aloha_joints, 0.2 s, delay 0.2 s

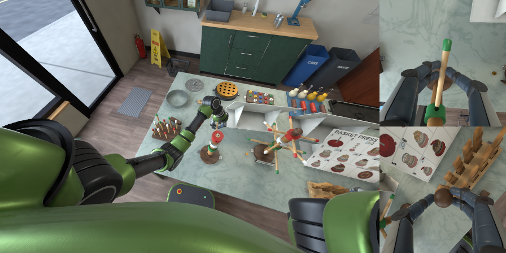R joints 88 25 80 68 -107 70, 269 -756 214, 51 -19 -84, -75 -57 -33, 28, tips 0 -23 145, 12 22 146, -12 22 146. L joints -26 24 82 36 -88 119, 551 -84 160, 0 0 -100, -3 -100 0, 7, tips 0 13 145, 12 -11 147, -12 -12 146. Torso joints 729. Base. Camera 98 10 898, 49 10 -86, 20 -98 0
[-0.455, 0.418, 1.440, 0.630, -1.531, 2.079, 0.06, 0.000, 0.013, 0.145, 0.012, -0.011, 0.147, -0.012, -0.012, 0.146, 1.533, 0.432, 1.402, 1.179, -1.866, 1.229, 0.22, 0.000, -0.023, 0.145, 0.012, 0.022, 0.146, -0.012, 0.022, 0.146, 0.729, 0.000, 0.000, 0.000]

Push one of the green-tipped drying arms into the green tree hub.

[-0.457, 0.411, 1.450, 0.629, -1.536, 2.084, 0.00, 0.000, 0.004, 0.141, 0.012, -0.002, 0.144, -0.012, -0.005, 0.144, 1.534, 0.433, 1.402, 1.179, -1.867, 1.228, 0.10, 0.000, -0.003, 0.137, 0.012, 0.007, 0.141, -0.012, 0.004, 0.140, 0.729, 0.000, 0.000, 0.000]
